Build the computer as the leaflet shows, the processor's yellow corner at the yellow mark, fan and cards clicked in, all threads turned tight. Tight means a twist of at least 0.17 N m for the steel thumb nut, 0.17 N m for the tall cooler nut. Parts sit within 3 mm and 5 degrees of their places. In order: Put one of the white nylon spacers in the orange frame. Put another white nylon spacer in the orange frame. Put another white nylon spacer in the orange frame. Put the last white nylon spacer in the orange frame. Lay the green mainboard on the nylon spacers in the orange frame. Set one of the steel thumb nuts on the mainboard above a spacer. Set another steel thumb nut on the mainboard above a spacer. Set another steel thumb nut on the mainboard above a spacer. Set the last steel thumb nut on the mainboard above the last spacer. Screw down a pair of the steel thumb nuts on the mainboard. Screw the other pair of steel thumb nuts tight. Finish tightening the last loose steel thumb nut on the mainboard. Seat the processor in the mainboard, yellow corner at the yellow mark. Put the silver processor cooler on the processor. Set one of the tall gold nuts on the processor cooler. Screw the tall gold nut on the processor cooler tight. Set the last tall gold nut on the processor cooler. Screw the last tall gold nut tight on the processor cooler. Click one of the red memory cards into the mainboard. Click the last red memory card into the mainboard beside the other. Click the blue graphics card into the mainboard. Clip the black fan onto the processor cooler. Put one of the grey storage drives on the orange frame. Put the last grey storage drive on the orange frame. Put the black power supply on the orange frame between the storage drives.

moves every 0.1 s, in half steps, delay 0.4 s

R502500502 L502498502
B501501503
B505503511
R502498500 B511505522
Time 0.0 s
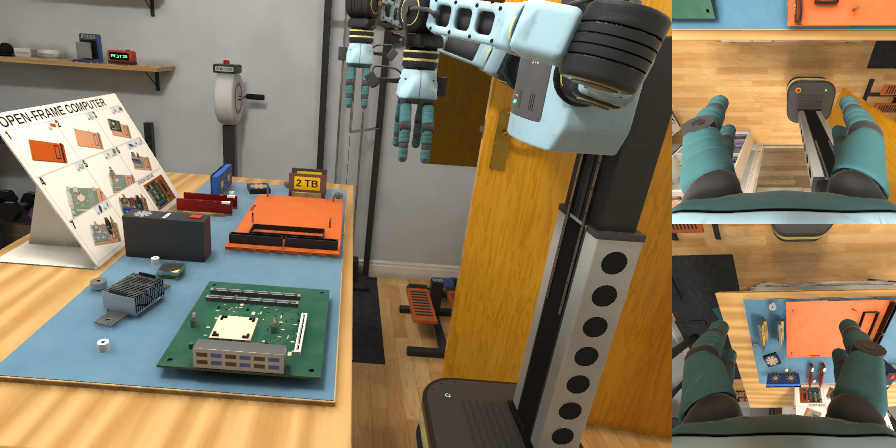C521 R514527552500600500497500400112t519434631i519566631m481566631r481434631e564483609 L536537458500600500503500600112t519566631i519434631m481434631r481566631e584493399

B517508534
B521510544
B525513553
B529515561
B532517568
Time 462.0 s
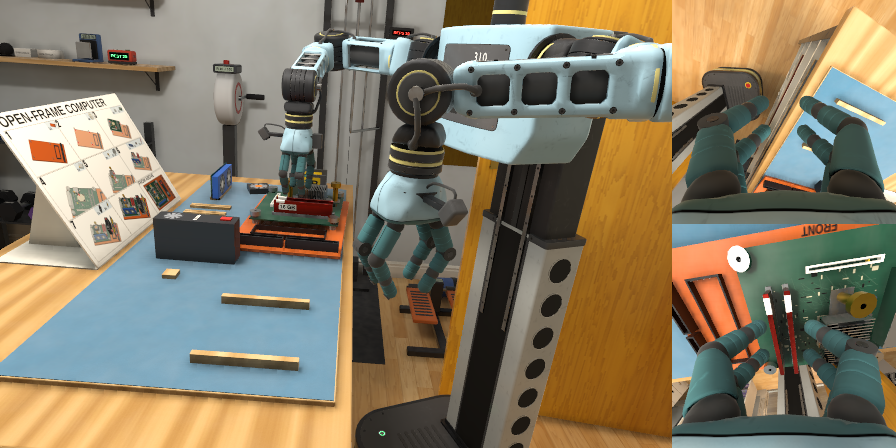C521 R482572505500600502519498598038t519475631i519529630m481530630r481475631e497499578 L525562378500600501408500461031t519524631i519477631m481476631r481524631e599498359

R402500585500572502500
R401500583500572502500
R401502583500572502500
R401504583502572504500
R403508583502570504500
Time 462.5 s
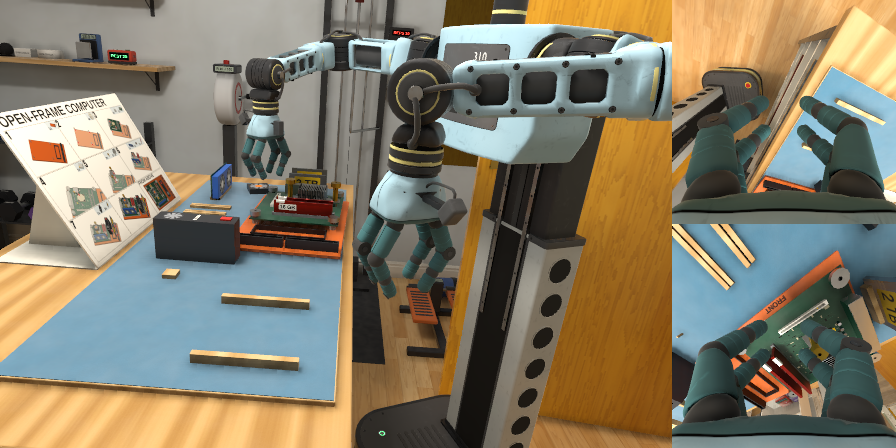C521 R460568523502600500568499573033t519475631i519525631m481525631r481475631e503499584 L525562378500600500408500461031t519524631i519477631m481476631r481524631e599498359

R405512581502568504500
R417518570502560504500
R435524553502548502500
R460522535502530502500
R481516517500516502500
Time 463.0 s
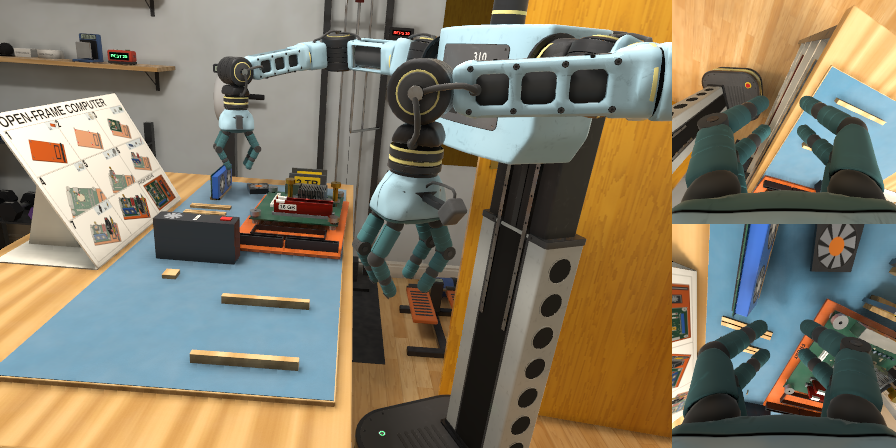C521 R441569538501600499594499535033t519475631i519525631m481525631r481475631e501499583 L525562378500600500408500461031t519524631i519477631m481476631r481524631e599498359

hold
hold
hold
hold
R502510498502500502500
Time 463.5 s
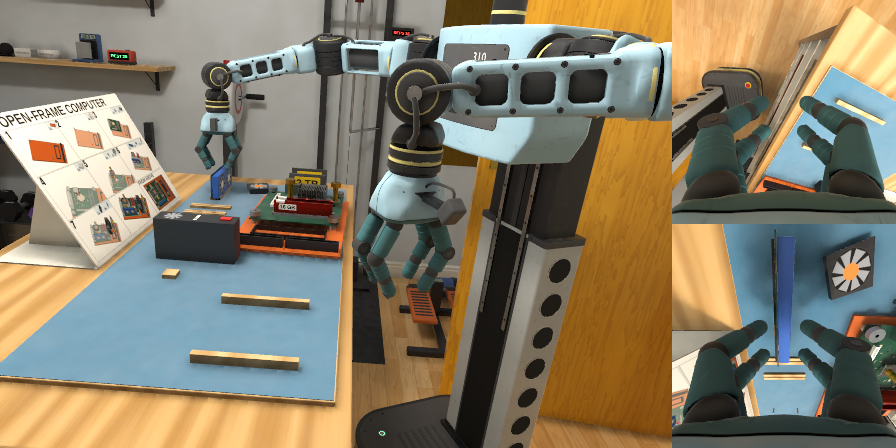C521 R426573551501600499600499499033t519475631i519525631m481525631r481475631e497502577 L525562378500600500408500461031t519524631i519477631m481476631r481524631e599498359

R504522496
R504530496502498502500
R504530498t500505500i500494500m500494500r500506500
R502522500t500511500i500488500m500487500r500512500
R502514500t500511500i500488500
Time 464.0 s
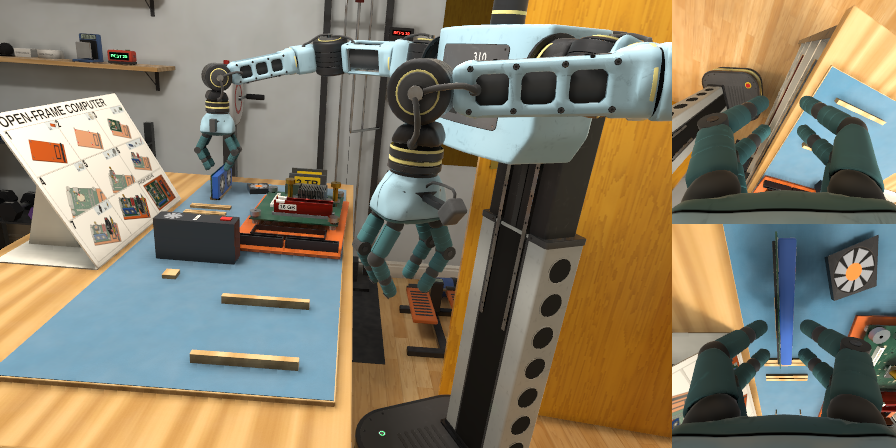C521 R426574551500600499600500498033t519475631i519525631m481525631r481475631e496502577 L525562378500600500408500461031t519524631i519477631m481476631r481524631e599498359

Rt500503499i500494498m500494498r500505498
Rt500512495i500479490m500479490r500521491
Rt500524486i500463475m500463475r500537476
Rt500531481i500456466m500456465r500545465
Rm500457466
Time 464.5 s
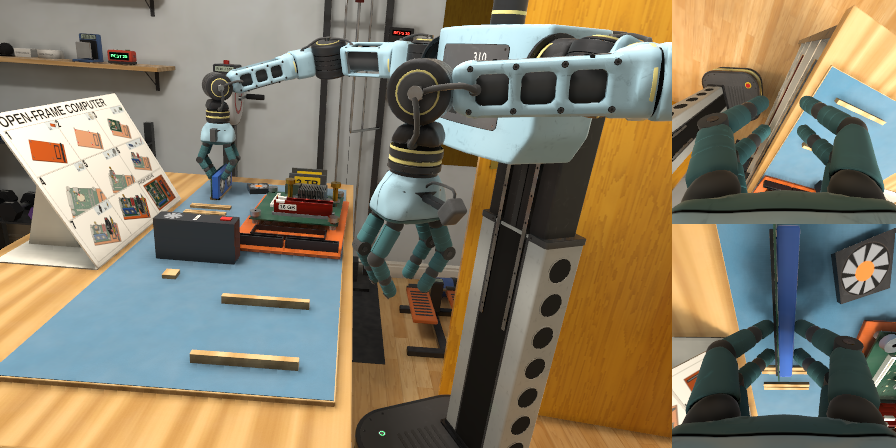C521 R426579550499600500600501499017t519484631i519517632m481517632r481483631e496504576 L525562378500600500408500461031t519524631i519477631m481476631r481524631e599498359

R502500502t500529482r500543466
R502488502
R502466502
R502446500
R502436500e504474504
R504444500
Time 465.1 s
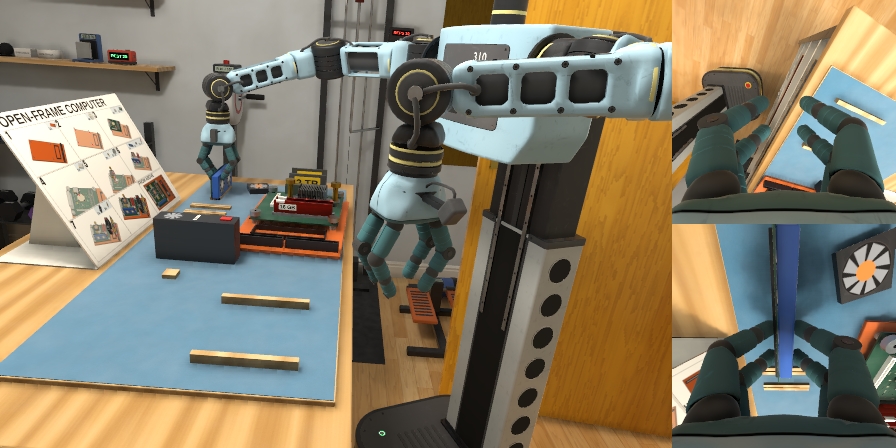C521 R426580550499600500600501499013t519485629i519515630m481514630r481485630e496504576 L525562378500600500408500461031t519524631i519477631m481476631r481524631e599498359

hold
hold
hold
R502496500
hold
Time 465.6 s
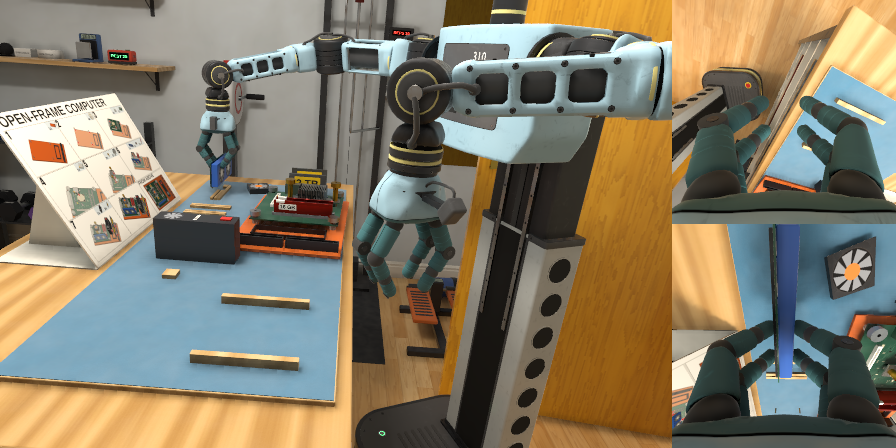C521 R426571551499600500600501499013t519485629i519515630m481515630r481485630e497500578 L525562378500600500408500461031t519524631i519477631m481476631r481524631e599498359

hold
hold
B501502496
B504507484
B508513468
B513520453
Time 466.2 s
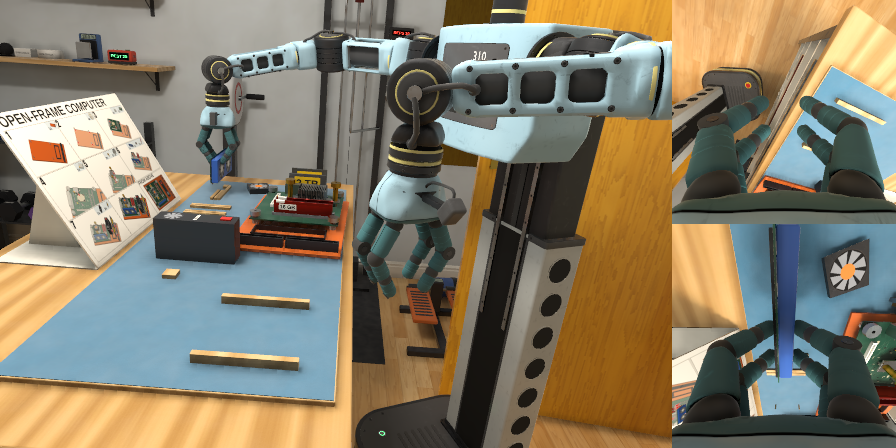C521 R426569550499600500600501499013t519485629i519515630m481515630r481485630e497500578 L525562378500600500408500461031t519524631i519477631m481476631r481524631e599498359

B516525442
B518527434
B519528432
B518527434
B516524442
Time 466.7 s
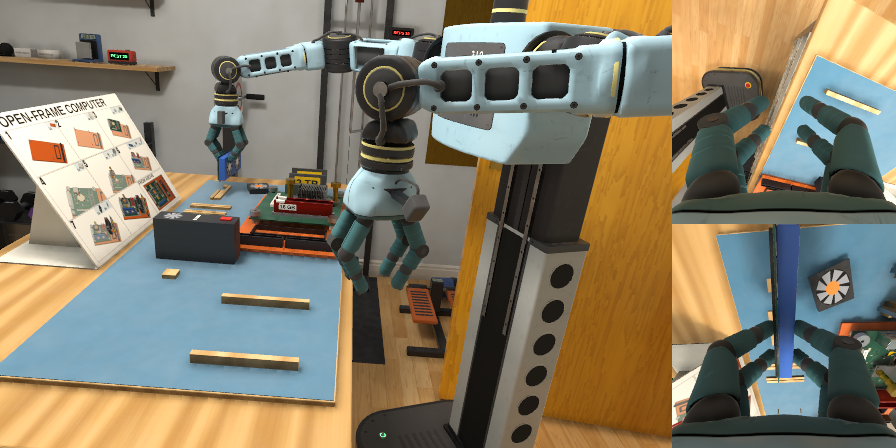C521 R431569559499600500600501490013t519485629i519515630m481515630r481485630e504500579 L515562379500600500405500469031t519524631i519477631m481476631r481524631e587498353

Rt500528483 B513519453
B509514468
B504507485
hold
hold
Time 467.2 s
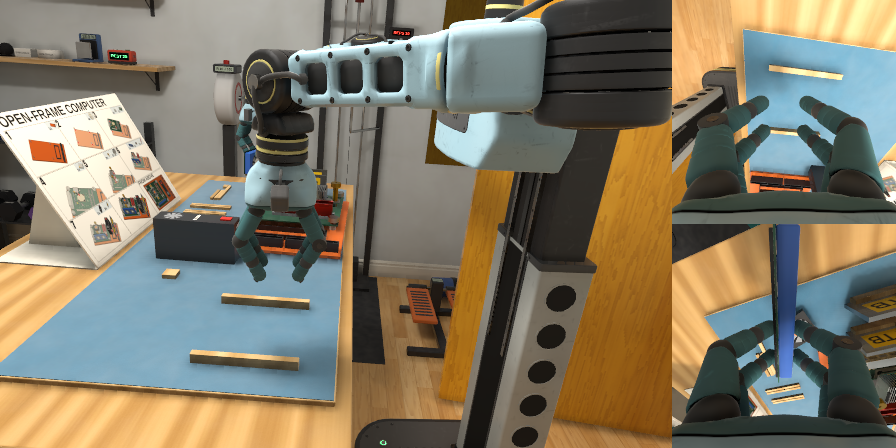C521 R447569578499600500594501467013t519485629i519515630m481515630r481485630e523500581 L485563383500600501400500493031t519524631i519477631m481476631r481524631e549498341

hold
hold
hold
hold
hold
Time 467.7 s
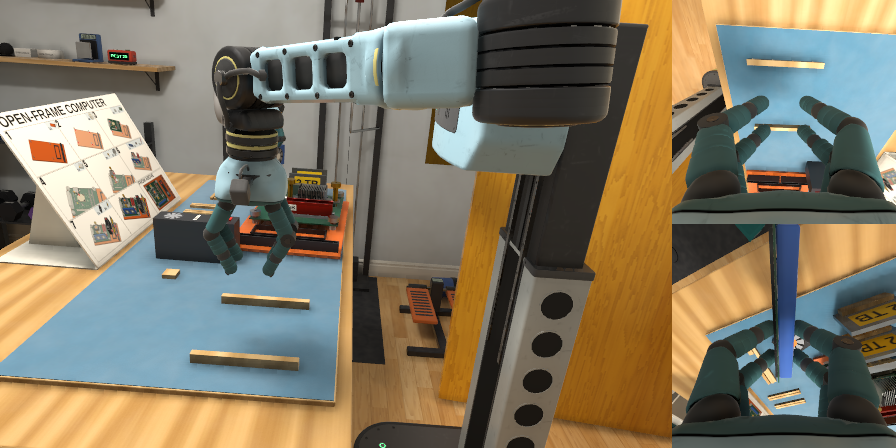C521 R452569582499600500592501461013t519485629i519515630m481514630r481485630e528500581 L479562385500600500400500499031t519524631i519477631m481476631r481524631e540498340

hold
hold
hold
hold
R505484488500482500500
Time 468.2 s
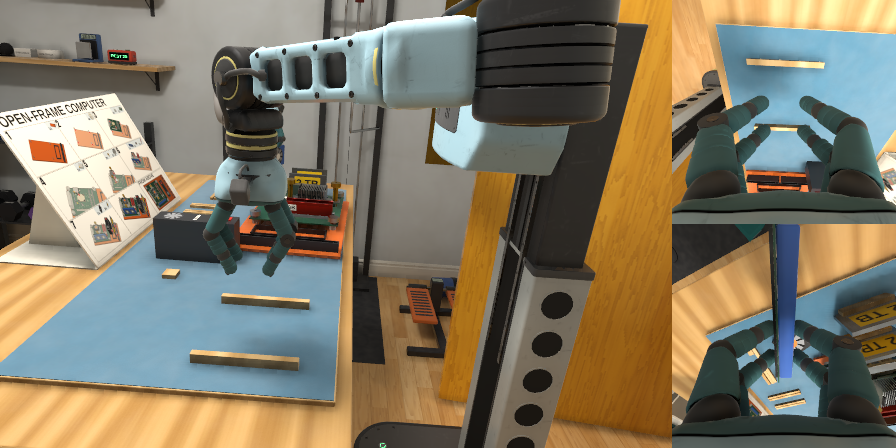C521 R452569582499600500592501461013t519485629i519515630m481514630r481485630e528500581 L479562385500600501400500499031t519524631i519477631m481476631r481524631e540498340

R508472477500462500500
R512458465500442500500
R513452457500428500500
R513456453500420500500
R515464451500416500500
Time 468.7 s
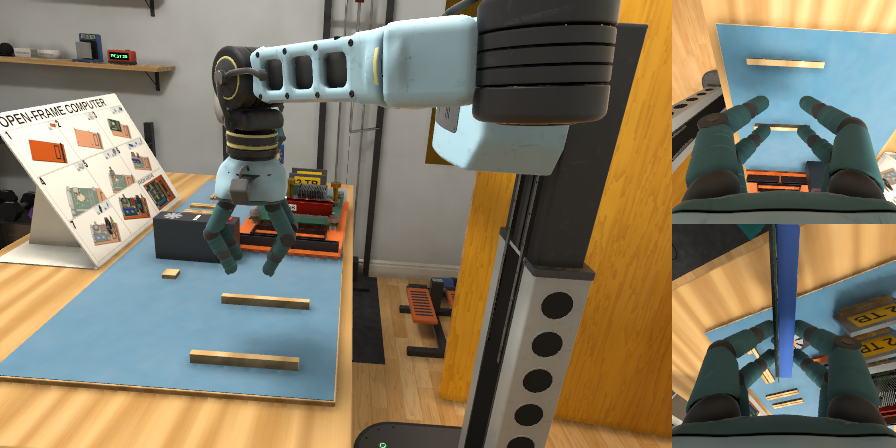C521 R452568581499600500594501466013t519485629i519515630m481514630r481485630e528500581 L478562386500600500400500498031t519524631i519477631m481476631r481524631e540498340

R513474453500414500500
R513482453500414500500
R513490453500414500500
R515494453500416500500
R515496453500416500500e494492496
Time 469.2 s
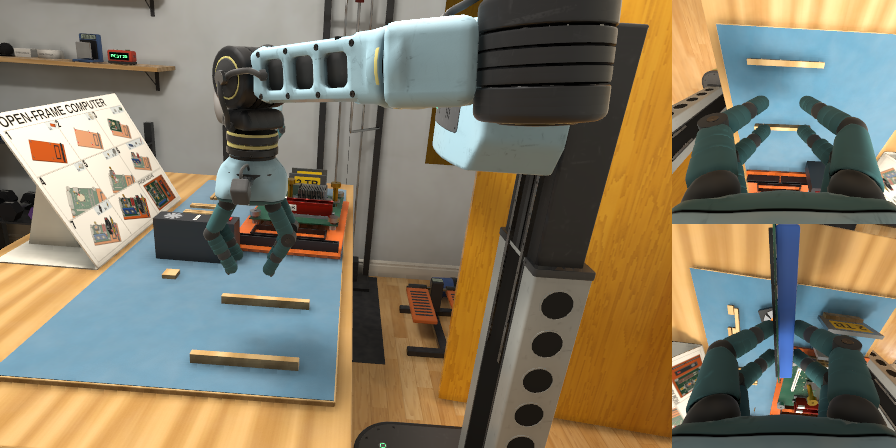C521 R454561574499600500599501512013t519485629i519515630m481514630r481485630e530497582 L479562385500600501400500498031t519524631i519477631m481476631r481524631e540498340

R515498453500416500500
R515498451500416500500
R515498451500416500500
R513496451500416500500
R513498453500414500500
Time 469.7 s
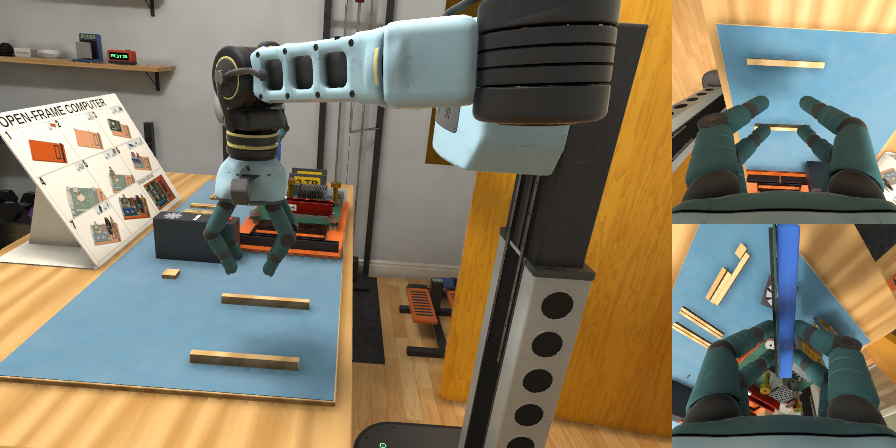C521 R456559563499600500570501572013t519485629i519515630m481515630r481485630e531497582 L479562385500600500400500499031t519524631i519477631m481476631r481524631e540498340

R515498453500414500500
R515498453500416500500
R515498451500416500500
R515498451500416500500
R515496453500416500500e483494489
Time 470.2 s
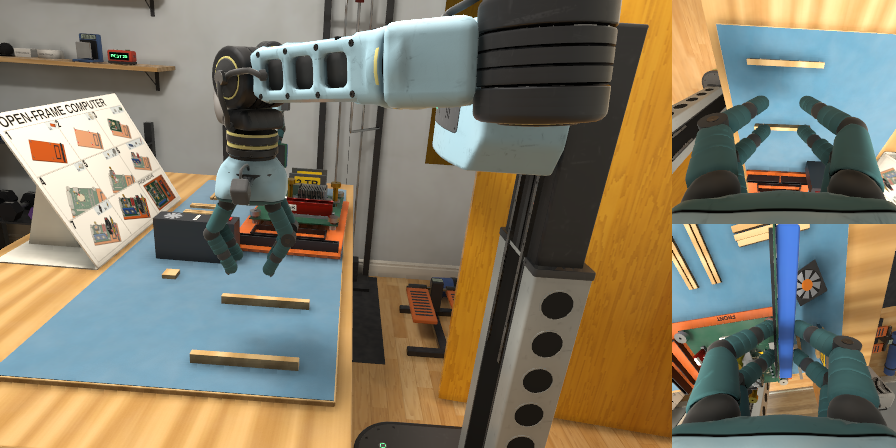C521 R459559553500600500515500599013t519485629i519515630m481515630r481485630e530497582 L479562385500600500400500498031t519524631i519477631m481476631r481524631e540498340

R515496453498416500500e487490491
R513500455498416500500
R513506455500414500500
R513512453500414500500
R513520451500416500500t500528484i500457466
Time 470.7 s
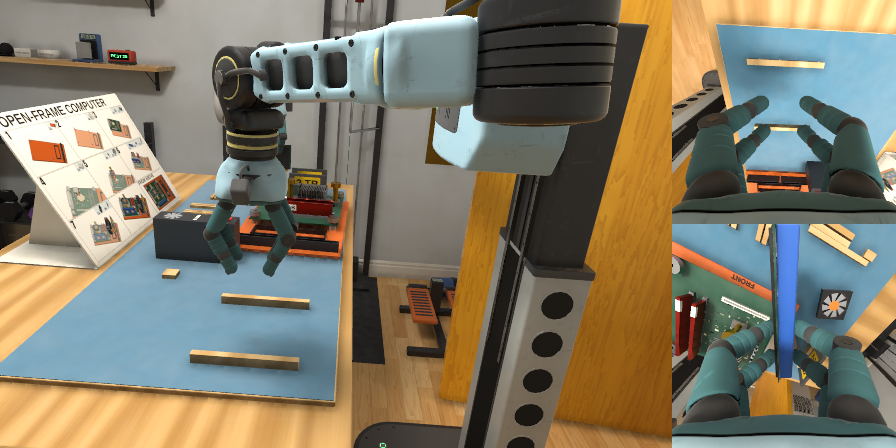C521 R461559544500600500461500592013t519485629i519515630m481515630r481485630e528497581 L479562385500600500400500498031t519524631i519477631m481476631r481524631e540498340

R515530453500416500500
R515538453498418498500
R513538461498430500500
R510534469498444500500
R507520481500464500500
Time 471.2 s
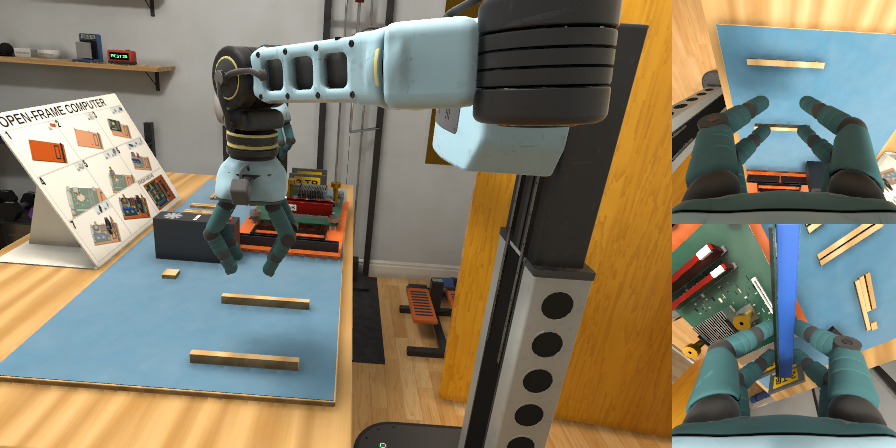C521 R464562533500600500412500547013t519485629i519515630m481515630r481485630e525496579 L479562385500600501400500498031t519524631i519477631m481476631r481524631e540498340

R505510490
hold
hold
hold
R502500502504502502500
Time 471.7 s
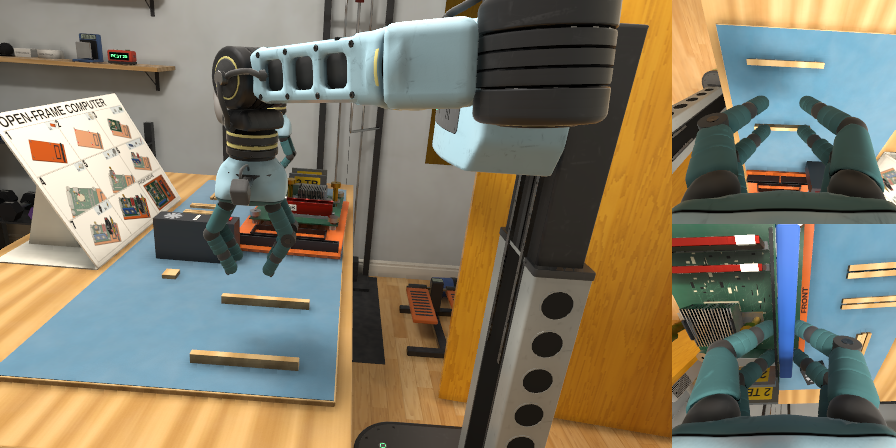C521 R465569526501600500400501506013t519485629i519515630m481515630r481485630e522499576 L479562385500600501400500499031t519524631i519477631m481476631r481524631e540498340

R502502502510502501500
R502506500510502501500
R502508498
R502510500
R502508500
R504506498
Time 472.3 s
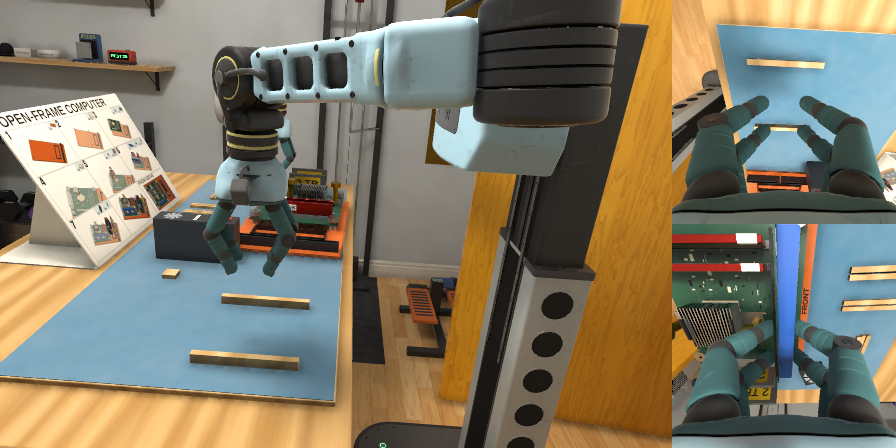C521 R465569526501600503400500505013t519485629i519515630m481515630r481485630e521499575 L479562385500600501400500498031t519524631i519477631m481476631r481524631e540498340

R504502496498500500500
R504500498496500500500
R502500502492500501500
R504502506490500501500
R504502506490500501500
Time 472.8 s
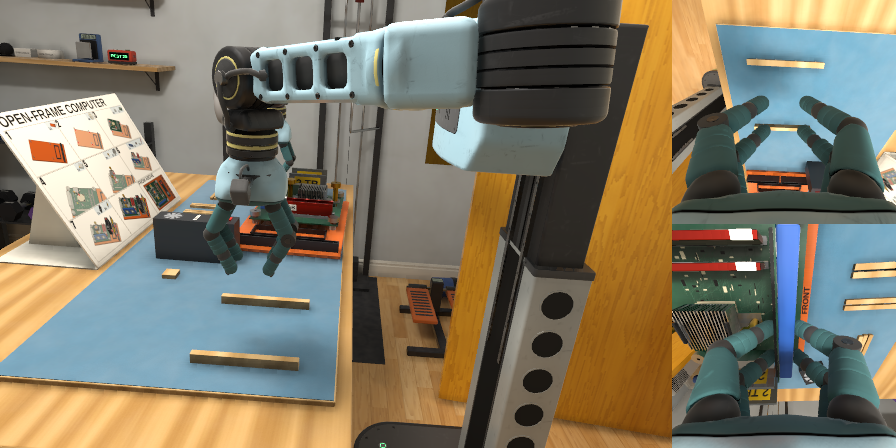C521 R465571526500600506400500506013t519485629i519515630m481515630r481485630e520500574 L479562385500600501400500499031t519524631i519477631m481476631r481524631e540498340

R504502506
R502502504
hold
hold
R504510502
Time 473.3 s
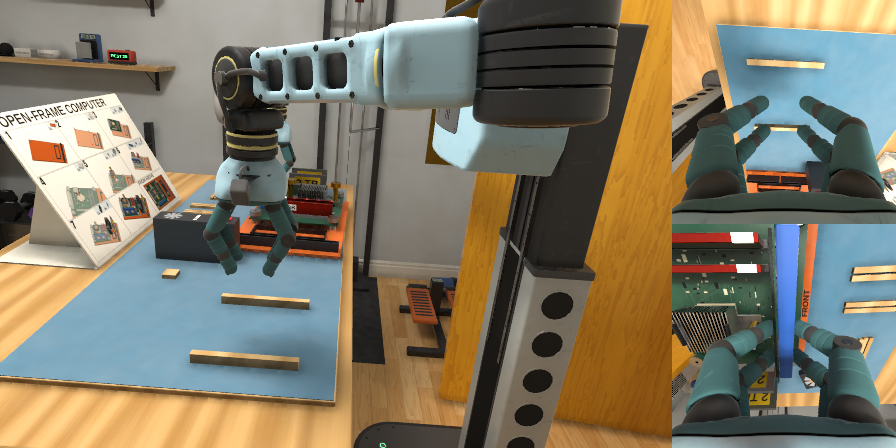C521 R465572526500600501400500506013t519485629i519515630m481515630r481485630e521500576 L479562385500600501400500498031t519524631i519477631m481476631r481524631e540498340

R504516502
R504524502
R504528502
Re495502492
R504520502t500529482r500542467
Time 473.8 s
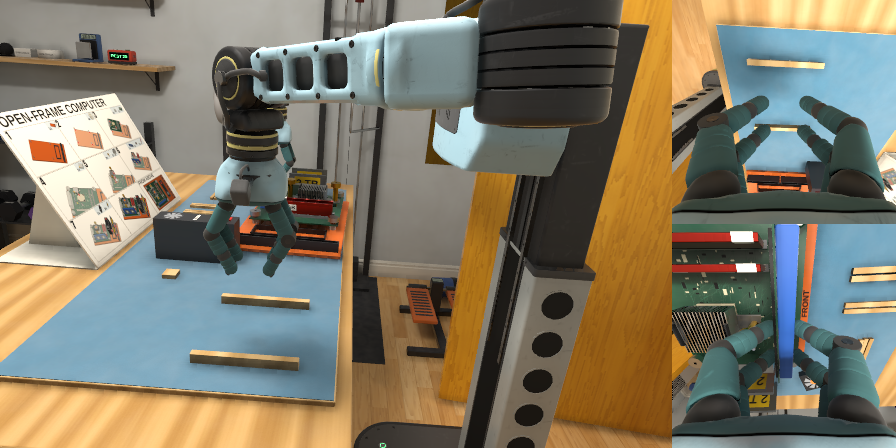C521 R465572526500600500400500506013t519485629i519515630m481515630r481485630e522500576 L479562385500600501400500498031t519524631i519477631m481476631r481524631e540498340

R504512502
R504502502
R504496502
R504492502500500498500
R504490502
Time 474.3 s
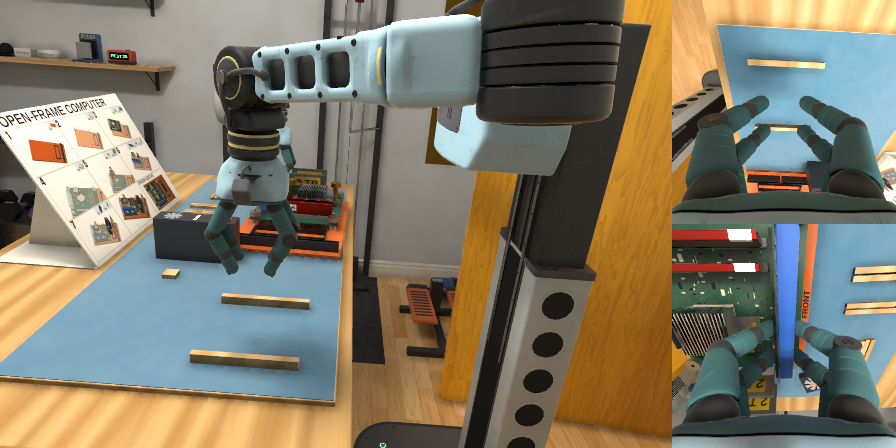C521 R465574526499600500400499506013t519486629i519515630m481515630r481485630e521500576 L479562385500600501400500499031t519524631i519477631m481476631r481524631e540498340

hold
hold
hold
Rt500515493i500475487m500474487r500525487
Rt500501500i500501500m500499500r500500499
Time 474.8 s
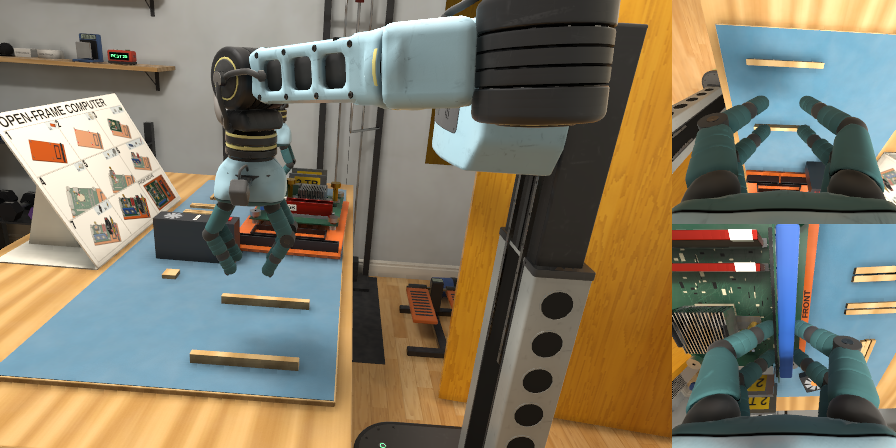C521 R465573526500600500400500506013t519486629i519515630m481515630r481485630e521500576 L478563385500600501400500498031t519524631i519477631m481476631r481524631e540498340

Rt500498500i500502500m500502500r500498500
R502494500t500497500i500503500m500503500r500497500
hold
hold
Rt500501500
hold
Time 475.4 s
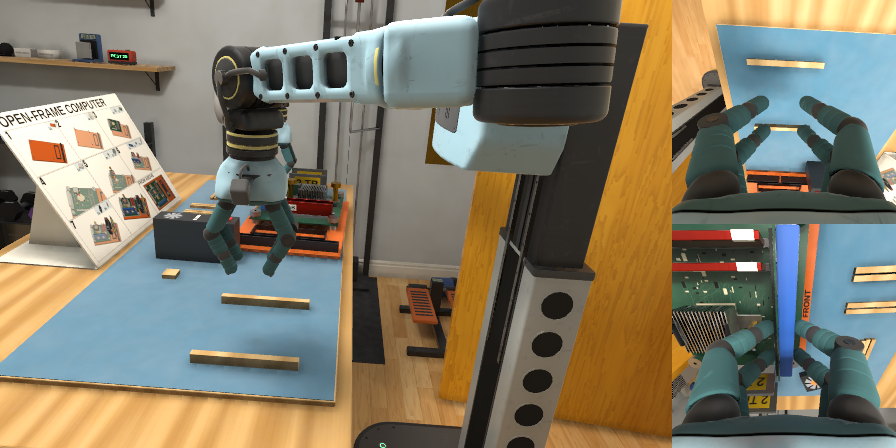C521 R466573526500600500400500506019t519483630i519518631m481518631r481483630e522500576 L479562385500600501400500498031t519524631i519477631m481476631r481524631e540498340

hold
hold
R502486502
R502460504
R497444518502512500500t500488501i500512500m500512500r500488500
R489444539504532500500t500475502i500524501m500524500r500476501
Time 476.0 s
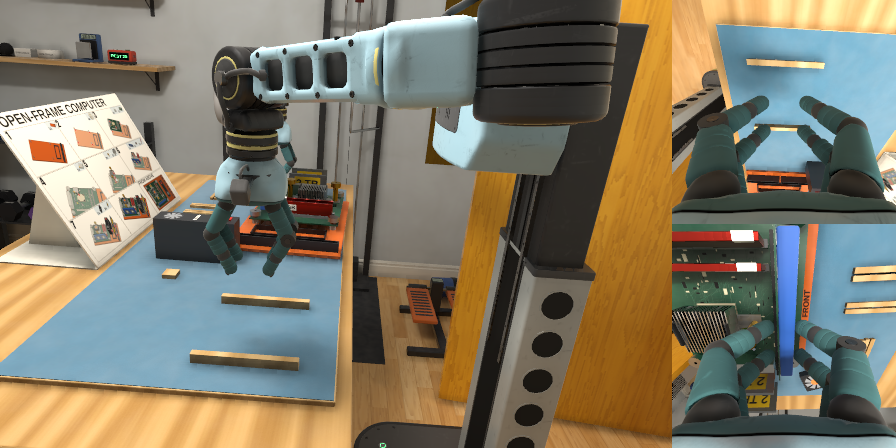C521 R465572526500600500400500506020t519483629i519519630m481519631r481481630e521500576 L479562385500600501400500499031t519524631i519477631m481476631r481524631e540498340

R478454564506552500500
R471468578506566498500t500485500i500515500
R466480589506572498500m500507500r500493500
R464490591508576495500
R466502591508576495500
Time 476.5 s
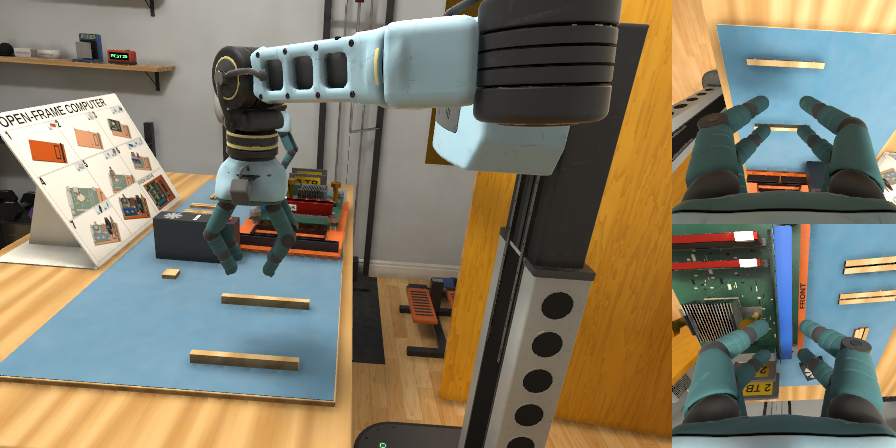C521 R465565529500600500401500512040t519472631i519528631m481528631r481472631e523498577 L479562385500600501400500498031t519524631i519477631m481476631r481524631e540498340

R468514586508574495500i500501500
R472536582506570496500e481510487
R473564576506564496500e475518482
R475586570506558496500e470528478
R476598564506552498500e466536472
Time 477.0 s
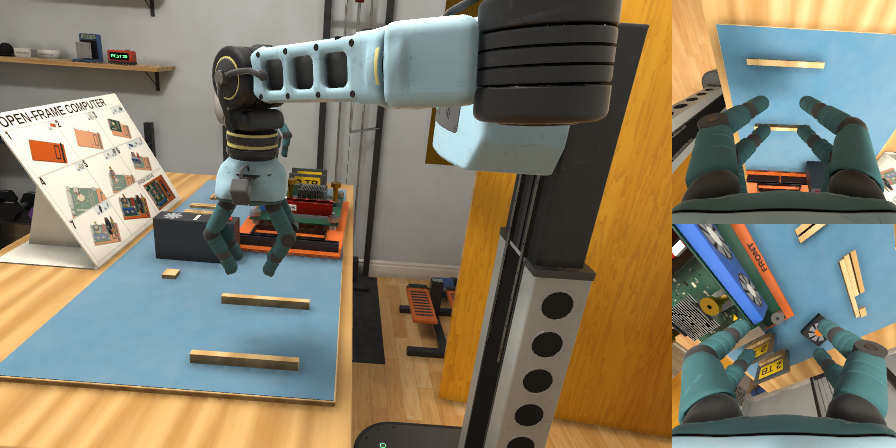C521 R458561546504600503419501559070t519457631i519543631m481543631r481457631e524497578 L479562385500600501400500498031t519524631i519477631m481476631r481524631e540498340

R482596553504542498500
R487584539504532500500
R494560524502520500500
R497534512502510502500
hold
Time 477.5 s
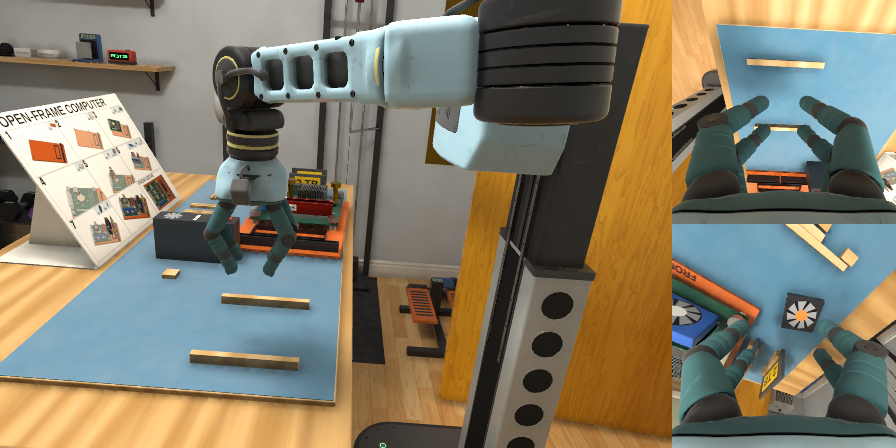C521 R452574562510599503454502589070t519457631i519543631m481543631r481457631e519501574 L479562385500600500400500498031t519524631i519477631m481476631r481524631e540498340

R502504500
hold
hold
R502520498
R502538498502498500500t500506500i500494500m500495500r500505500
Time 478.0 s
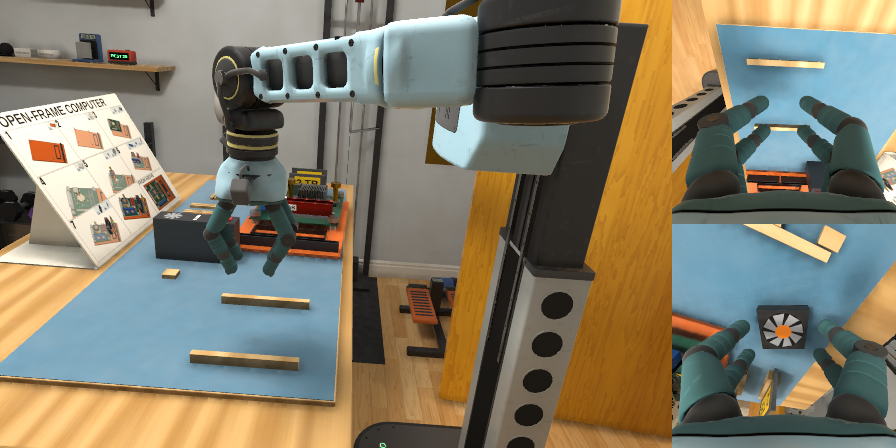C521 R449586567512599503468501595070t519457631i519543631m481543631r481457631e516507571 L479562385500600501400500499031t519524631i519477631m481476631r481524631e540498340

R502538498t500512500i500488500m500489500r500511500
R502524500i500488500m500489500r500511500
R504510500t500504499i500493499m500493499r500507499
Rt500515497i500476495m500477495r500523495
Rt500528491i500457484m500458484r500542484
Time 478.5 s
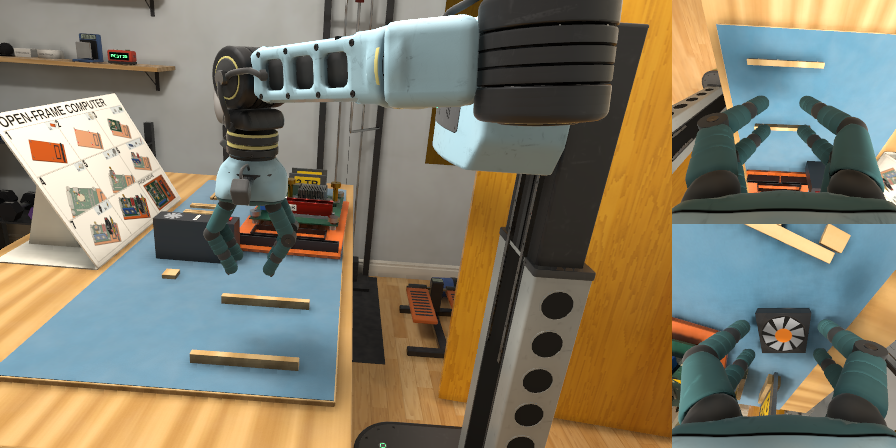C521 R450589567512599503468501595068t519458631i519543631m481542631r481458631e515508570 L479562385500600501400500498031t519524631i519477631m481476631r481524631e540498340

Rt500535487i500447474m500449475r500551475
hold
Ri500449475m500450476r500548477
R506490498t499531489i500451477m500451477r500547478
R511464491498502500500t499531490i500451478m500452478r500546479
